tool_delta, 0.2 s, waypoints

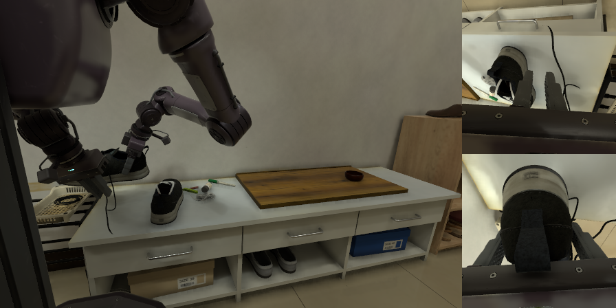R -365 240 752, -47 87 12, 25 26 -93, 81. L -339 254 542, 25 88 40, -96 27 0, 16. Base. Camera 808, 1 25 97, 100 -2 0

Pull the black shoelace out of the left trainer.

R500500499500499500490 L500500500500500500503 B500500500
